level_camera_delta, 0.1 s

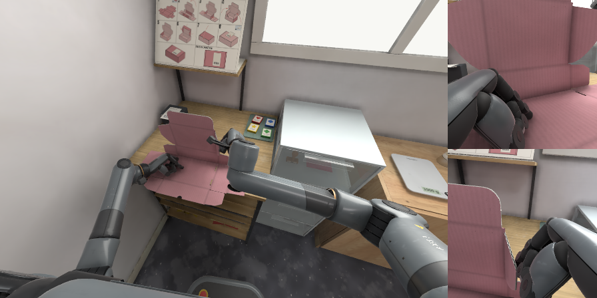R -8 462 452, -46 82 34, 40 -15 90, 0, tips 24 44 81, 23 47 124, 6 44 75, -13 40 67. L -204 618 463, 72 69 12, -27 43 -86, 0, tips 24 -44 81, 24 -49 124, 6 -44 75, -13 -40 67. Base. Camera 1377, 0 73 68, 100 0 0

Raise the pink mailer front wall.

R481513459499500500500t500500500i500497499m500500500r500500500 L501515497497501502500t501500500i499506497m500500500r500500500 B500500500
